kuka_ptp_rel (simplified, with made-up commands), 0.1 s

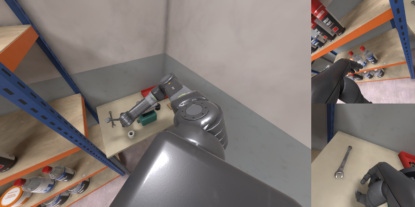R joints 59 52 -102 100 17 -63 129, 460 -293 41, 16 17 -97, 72 -70 -1, 11, tips 15 28 124, 15 66 125, 6 43 74, -10 40 66, -21 39 59. L joints -11 6 -3 136 5 -87 3, 330 198 142, 0 0 -100, -100 8 0, 96, tips 15 12 123, 21 -106 124, 4 -106 125, -13 -107 122, -28 -104 102. Torso joints 386. Base. Head -58 47. Camera 32 -69 717, 36 -57 -74, -85 -53 0

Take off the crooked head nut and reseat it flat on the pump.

R: PTP_REL {A1 -0.84, A2 0.09, A3 1.10, A4 -0.03, A5 -0.19, A6 -0.14, A7 -0.56}
L: PTP_REL {A1 -0.04, A2 0.00, A3 0.00, A4 -0.02, A5 -0.01, A6 0.06, A7 0.00}
